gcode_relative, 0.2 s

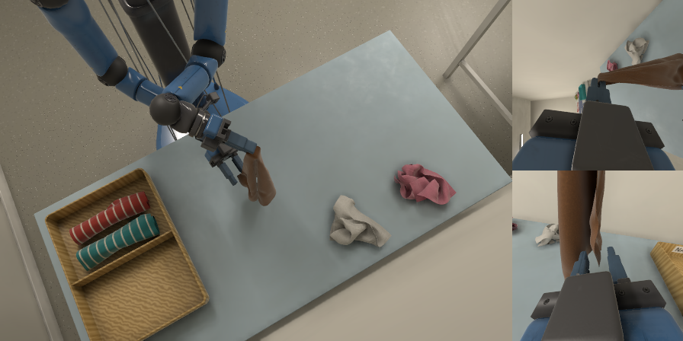R 569 -22 161, 98 10 -16, 14 -95 29, 36. L 591 20 408, 69 62 -37, -28 -25 -93, 2. Base. Camera 932 -107 1318, -29 12 -95, 49 87 -4

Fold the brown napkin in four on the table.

T1 G91 G1 X2.7 Y-0.1 Z-0.6
T2 G91 G1 X0.0 Y0.0 Z0.0 A0.0 B0.0 C0.0 S0.3
